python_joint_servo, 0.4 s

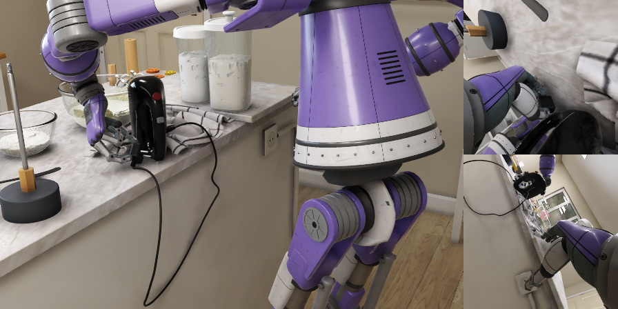R joints -11 76 -29 119 48 15 -34, 333 -224 906, 64 16 -75, 30 85 43, 96, tips 15 -12 123, 21 106 124, 4 106 125, -13 107 122. L joints 80 58 -94 76 104 -94 120, 343 314 899, -30 -72 -62, 55 -67 51, 32, tips 15 -22 124, 24 -66 125, 6 -72 125, -10 -43 56. Torso joints 516. Base. Camera -821 746 1346, 80 -49 -36, -53 -85 -2
right.servo_j([-0.184, 1.324, -0.499, 2.069, 0.846, 0.264, -0.587])
right.gripper.move(0.096)
right.move_thumb(0.015, -0.012, 0.123)
right.move_index(0.021, 0.106, 0.124)
right.move_middle(0.004, 0.106, 0.125)
right.move_ring(-0.013, 0.107, 0.122)
left.servo_j([1.389, 1.019, -1.646, 1.333, 1.824, -1.642, 2.090])
left.gripper.move(0.032)
left.move_thumb(0.015, -0.022, 0.124)
left.move_index(0.024, -0.066, 0.125)
left.move_middle(0.006, -0.072, 0.125)
left.move_ring(-0.010, -0.043, 0.056)
torso.move(0.516)
base.move(0.000, 0.000, 0.000)

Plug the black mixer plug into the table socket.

right.move_middle(0.004, 0.107, 0.125)
left.gripper.move(0.017)
left.move_thumb(0.016, -0.035, 0.121)
left.move_index(0.023, -0.063, 0.124)
left.move_middle(0.006, -0.063, 0.123)
left.move_ring(-0.010, -0.042, 0.056)
